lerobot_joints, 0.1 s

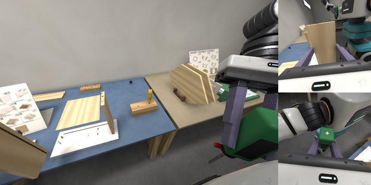R joints 146 83 -117 126 -20 106 101, 159 -240 376, -54 46 -70, 64 77 0, 42. L joints 99 84 -119 81 -9 91 69, 375 332 253, -3 -98 -21, -100 3 0, 95. Torso joints 386. Base. Camera 152 -26 566, 73 -23 -64, -30 -95 0
{"right_j1.pos": 145.7, "right_j2.pos": 82.9, "right_j3.pos": -116.5, "right_j4.pos": 126.2, "right_j5.pos": -19.5, "right_j6.pos": 106.2, "right_j7.pos": 100.8, "right_grip.pos": 33, "left_j1.pos": 99.1, "left_j2.pos": 83.8, "left_j3.pos": -119.4, "left_j4.pos": 81.3, "left_j5.pos": -8.9, "left_j6.pos": 90.7, "left_j7.pos": 69.3, "left_grip.pos": 74, "t1.pos": 386.3, "forward.pos": 0.0, "left.pos": 0.0, "turn_left.pos": 0.0}

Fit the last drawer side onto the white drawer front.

{"right_j1.pos": 145.4, "right_j2.pos": 82.5, "right_j3.pos": -116.7, "right_j4.pos": 125.7, "right_j5.pos": -19.6, "right_j6.pos": 106.2, "right_j7.pos": 100.4, "right_grip.pos": 25, "left_j1.pos": 98.9, "left_j2.pos": 83.3, "left_j3.pos": -119.5, "left_j4.pos": 80.7, "left_j5.pos": -8.5, "left_j6.pos": 90.8, "left_j7.pos": 69.1, "left_grip.pos": 66, "t1.pos": 386.4, "forward.pos": 5.2, "left.pos": 0.0, "turn_left.pos": 0.0}
